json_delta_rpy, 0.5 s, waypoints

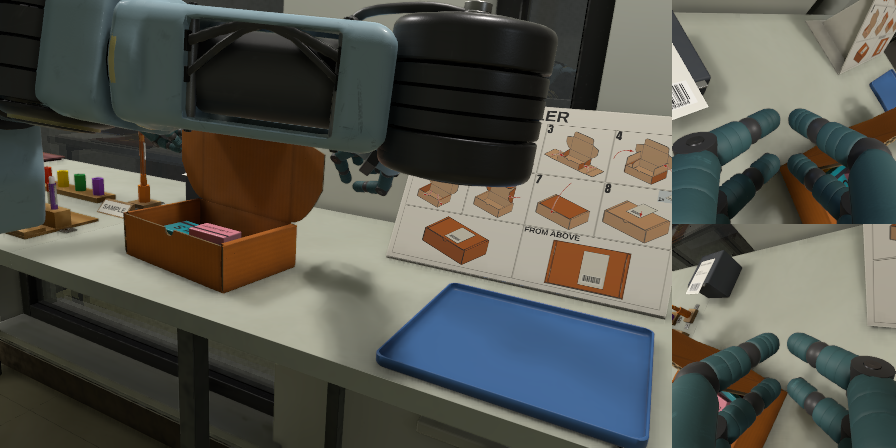R 539 -204 1024, 51 65 -56, 39 -76 -52, 5, tips 19 -11 131, 19 10 131, -19 10 131, -19 -10 131. L 563 206 1027, 43 -71 -56, -46 -71 54, 5, tips 19 11 131, 19 -10 131, -19 -11 131, -19 11 131. Base. Camera -158 -618 1174, 81 52 -27, 55 -83 5

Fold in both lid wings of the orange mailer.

{"right": {"position": {"x": -0.9, "y": 4.5, "z": 0.2}, "rotation": {"roll": 0.0, "pitch": 0.0, "yaw": 0.5}, "thumb": {"thumb_x": 0.0, "thumb_y": 0.1, "thumb_z": 0.0}, "index": {"index_x": 0.0, "index_y": 0.4, "index_z": -0.1}, "middle": {"middle_x": 0.0, "middle_y": 0.4, "middle_z": 0.1}, "ring": {"ring_x": 0.0, "ring_y": 0.0, "ring_z": 0.1}}, "left": {"position": {"x": -0.4, "y": -5.7, "z": -1.4}, "rotation": {"roll": 0.2, "pitch": -1.0, "yaw": -1.0}, "thumb": {"thumb_x": 0.0, "thumb_y": -0.1, "thumb_z": 0.0}, "index": {"index_x": 0.0, "index_y": 0.4, "index_z": 0.5}, "middle": {"middle_x": 0.0, "middle_y": 0.2, "middle_z": -0.6}, "ring": {"ring_x": 0.0, "ring_y": -0.2, "ring_z": -0.1}}, "base": {"forward": -0.1, "left": 0.0, "turn_left": 0.0}}
